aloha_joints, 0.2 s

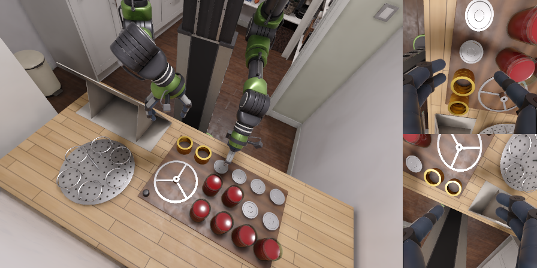R joints -26 -4 125 43 -111 113, 344 -11 318, 0 0 -100, 39 -92 0, 76, tips 0 -47 146, 12 46 147, -12 46 147. L joints 6 -32 119 9 -48 165, 316 233 155, -1 1 -100, 100 -9 -1, 71, tips 0 45 145, 12 -43 147, -12 -43 147. Torso joints 834. Base. Camera 703 122 800, -56 -2 -83, -26 95 15
[0.102, -0.567, 2.073, 0.163, -0.838, 2.877, 0.56, 0.000, 0.045, 0.145, 0.012, -0.043, 0.147, -0.012, -0.043, 0.147, -0.461, -0.070, 2.179, 0.757, -1.939, 1.975, 0.61, 0.000, -0.047, 0.146, 0.012, 0.046, 0.147, -0.012, 0.046, 0.147, 0.834, 0.000, 0.000, 0.000]

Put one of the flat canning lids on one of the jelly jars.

[0.102, -0.565, 2.070, 0.163, -0.837, 2.876, 0.56, 0.000, 0.045, 0.145, 0.012, -0.043, 0.147, -0.012, -0.043, 0.147, -0.461, -0.070, 2.179, 0.757, -1.939, 1.975, 0.61, 0.000, -0.048, 0.146, 0.012, 0.046, 0.147, -0.012, 0.046, 0.147, 0.814, 0.000, 0.000, 0.000]
